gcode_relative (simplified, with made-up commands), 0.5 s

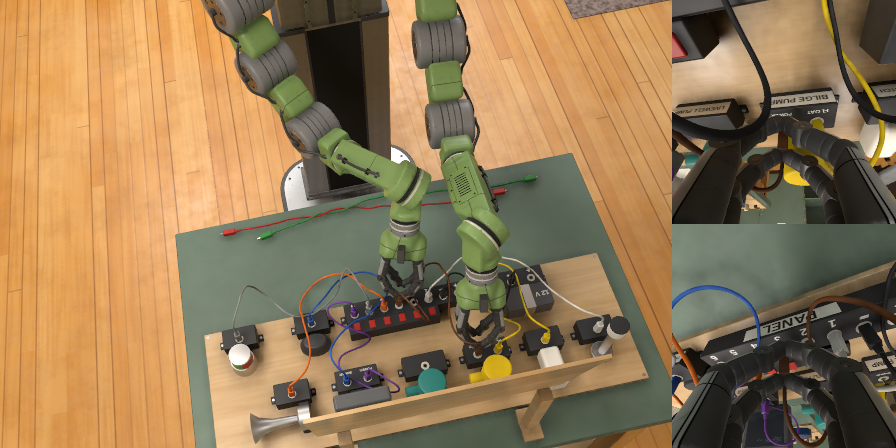R 596 11 90, 41 -15 -90, 35 94 0, 0, tips 18 -3 145, 18 6 145, -18 8 146, -18 -8 146. L 734 137 89, 44 -8 -89, 17 99 0, 0, tips 18 2 146, 18 -6 148, -18 -8 147, -18 7 147. Base. Camera 1217 -135 1496, -49 3 -87, 19 98 -8

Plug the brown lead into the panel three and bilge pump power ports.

T1 G91 G1 X-0.9 Y0.0 Z-20.5
T2 G91 G1 X-0.9 Y-0.5 Z-20.0
